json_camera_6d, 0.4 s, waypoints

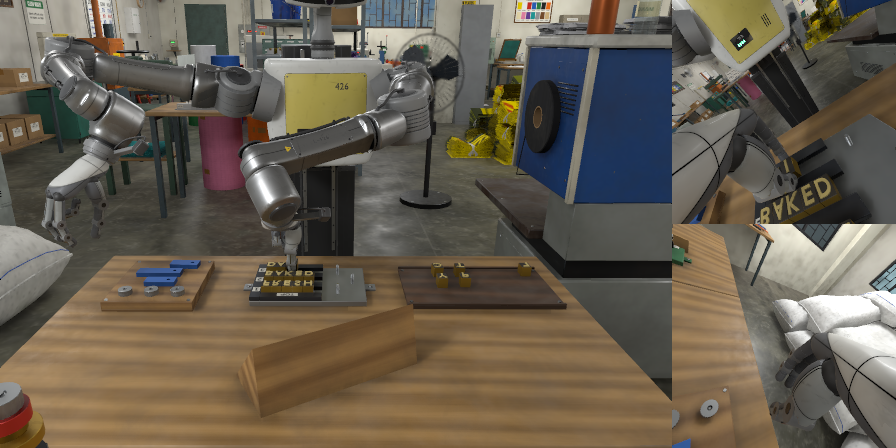R -477 20 955, 0 94 34, -69 25 -68, 29, tips 15 28 134, 25 73 135, 7 73 135, -11 44 72. L -92 77 1062, 2 87 48, 6 48 -87, 9, tips 16 -33 134, 17 -68 135, 7 -49 68, -11 -46 60. Base. Camera 478, 0 -94 -34
{"right": {"position": [-0.477, 0.020, 0.955], "rotation": [0.720, 0.236, -0.652, -0.694, 0.246, -0.677], "gripper": 0.029, "thumb": [0.015, 0.028, 0.134], "index": [0.025, 0.073, 0.135], "middle": [0.007, 0.073, 0.135], "ring": [-0.011, 0.044, 0.072]}, "left": {"position": [-0.092, 0.077, 1.062], "rotation": [0.998, -0.043, 0.044, 0.059, 0.482, -0.874], "gripper": 0.009, "thumb": [0.016, -0.033, 0.134], "index": [0.017, -0.068, 0.135], "middle": [0.007, -0.049, 0.068], "ring": [-0.011, -0.046, 0.060]}, "base": [0.000, 0.000, 0.000]}

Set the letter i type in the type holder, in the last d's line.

{"right": {"position": [-0.477, 0.020, 0.955], "rotation": [0.720, 0.236, -0.652, -0.694, 0.246, -0.677], "gripper": 0.029, "thumb": [0.014, 0.028, 0.134], "index": [0.026, 0.073, 0.135], "middle": [0.007, 0.073, 0.135], "ring": [-0.011, 0.044, 0.072]}, "left": {"position": [-0.094, 0.081, 1.063], "rotation": [0.998, -0.040, 0.046, 0.058, 0.400, -0.914], "gripper": 0.000, "thumb": [0.018, -0.047, 0.130], "index": [0.019, -0.056, 0.131], "middle": [0.007, -0.049, 0.068], "ring": [-0.011, -0.046, 0.060]}, "base": [0.000, 0.000, 0.000]}
